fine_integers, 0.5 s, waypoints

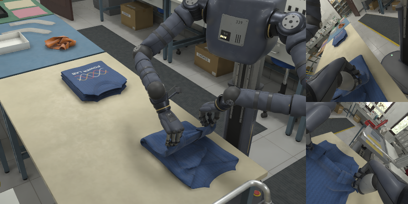R 509 7 919, 0 0 -100, 21 98 0, 2, tips 15 34 125, 22 52 126, 2 50 127, -13 47 122, -28 49 109. L 309 50 921, 0 0 -100, 21 98 0, 0, tips 14 -37 125, 21 -53 126, 1 -51 126, -13 -47 122, -27 -49 109. Base. Camera 1375 626 1783, -64 -55 -54, -65 76 0
50856,651,91945,-3341,-31210,10,199,1543,3383,12492,2166,5176,12611,234,4987,12668,-1281,4750,12242,-2784,4902,10943,30875,4951,92078,3366,31234,-38,0,1395,-3739,12466,2139,-5348,12643,135,-5111,12550,-1268,-4743,12192,-2719,-4913,10940,0,0,0

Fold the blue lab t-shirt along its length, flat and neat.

50939,930,91654,-3361,-31236,-27,0,2091,7771,10149,1800,2579,11307,521,3568,11885,-1258,4657,12200,-2777,4898,10943,31015,5362,91682,3356,31226,7,0,2045,-7916,10110,1825,-2810,11412,487,-3891,11880,-1258,-4693,12169,-2710,-4911,10941,0,0,-1
